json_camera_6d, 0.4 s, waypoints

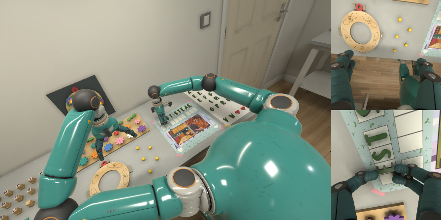R -18 68 970, 18 70 69, 33 62 -71, 27, tips 0 -23 130, 12 23 131, -12 19 130. L -189 139 602, 18 70 69, 82 -50 30, 126, tips 0 75 145, 12 -74 147, -12 -74 147. Base. Camera 717, -17 -70 -69
{"right": {"position": [-0.018, 0.068, 0.970], "rotation": [0.929, -0.351, 0.121, 0.327, 0.620, -0.713], "gripper": 0.027, "thumb": [0.000, -0.023, 0.130], "index": [0.012, 0.023, 0.131], "middle": [-0.012, 0.019, 0.130]}, "left": {"position": [-0.189, 0.139, 0.602], "rotation": [-0.552, -0.512, 0.658, 0.815, -0.497, 0.297], "gripper": 0.126, "thumb": [0.000, 0.075, 0.145], "index": [0.012, -0.074, 0.147], "middle": [-0.012, -0.074, 0.147]}, "base": [0.000, 0.000, 0.000]}

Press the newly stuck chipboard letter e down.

{"right": {"position": [-0.018, 0.068, 0.970], "rotation": [0.929, -0.351, 0.121, 0.327, 0.620, -0.713], "gripper": 0.034, "thumb": [0.000, -0.026, 0.130], "index": [0.012, 0.025, 0.130], "middle": [-0.012, 0.024, 0.130]}, "left": {"position": [-0.189, 0.139, 0.602], "rotation": [-0.552, -0.512, 0.658, 0.815, -0.497, 0.297], "gripper": 0.126, "thumb": [0.000, 0.075, 0.145], "index": [0.012, -0.074, 0.147], "middle": [-0.012, -0.074, 0.147]}, "base": [0.000, 0.000, 0.000]}
